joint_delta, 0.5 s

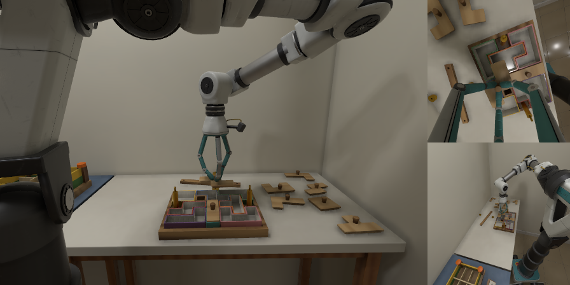R joints 48 97 -74 125 -102 67 98, 273 -394 108, 0 0 -100, -40 92 0, 8, tips 0 -12 198, 8 4 198, -10 6 198. Torso joints 499. Base. Camera -336 -196 382, 93 -29 -24, -30 -95 -1

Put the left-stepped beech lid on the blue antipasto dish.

R479451486476457482531492t500514495i482490492m518488491 B500500500
